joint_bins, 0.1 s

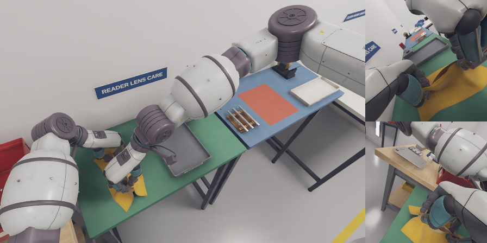R joints 95 6 -113 96 -102 30 -172, 492 291 931, 1 0 -100, 4 100 0, 0, tips 22 45 153, 34 64 154, 9 63 154. L joints 42 46 -35 86 89 -80 -70, 634 292 888, 1 -1 -100, -3 100 -1, 0, tips 23 -50 150, 33 -70 153, 8 -69 153. Torso joints 563. Base. Camera 190 332 1586, 51 -40 -76, -53 -84 8

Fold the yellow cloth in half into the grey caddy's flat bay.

128 128 128 128 128 128 128 0 128 128 128 128 128 128 128 128 128 130 129 128 129 129 126 130 1 128 127 128 128 128 128 128 129 128 128 128 128 128
